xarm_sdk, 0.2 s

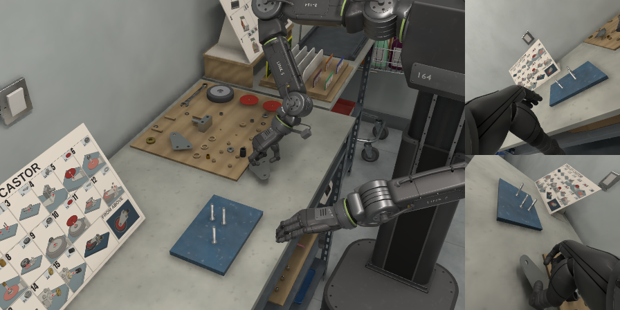R 317 -404 47, 0 0 -100, 78 -63 0, 19, tips 13 17 90, 14 60 90, 5 38 53, -8 35 47, -18 35 43. L 588 -168 120, 12 -27 -96, -41 87 -29, 81, tips 13 10 103, 18 -89 104, 3 -90 105, -11 -90 102, -24 -88 86. Base. Camera 1316 100 938, -68 -41 -61, -52 85 0
right.set_servo_cartesian([317.4, -404.4, 47.1, 179.9, -0.1, 50.8])
right.set_gripper_position(202)
right.move_thumb(13.1, 17.3, 89.9)
right.move_index(14.1, 60.2, 89.7)
right.move_middle(5.4, 38.0, 53.2)
right.move_ring(-8.0, 35.4, 47.3)
right.move_little(-18.2, 34.7, 43.1)
left.set_servo_cartesian([588.3, -167.7, 119.6, -163.0, -0.1, -154.9])
left.set_gripper_position(850)
left.move_thumb(12.6, 10.4, 103.3)
left.move_index(17.7, -89.1, 104.2)
left.move_middle(3.3, -89.6, 105.2)
left.move_ring(-10.5, -90.1, 102.1)
left.move_little(-23.7, -87.9, 85.7)
base.move(0.0, 0.0, 0.0)

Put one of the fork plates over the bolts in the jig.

right.set_servo_cartesian([361.5, -403.9, 54.5, 179.5, -0.3, 57.0])
right.set_gripper_position(124)
right.move_thumb(13.6, 22.8, 88.4)
right.move_index(14.8, 54.4, 88.7)
right.move_middle(5.4, 38.0, 53.1)
right.move_ring(-8.1, 35.6, 47.1)
right.move_little(-17.8, 34.3, 43.4)
left.set_servo_cartesian([588.3, -167.5, 119.7, -163.0, -0.1, -154.9])
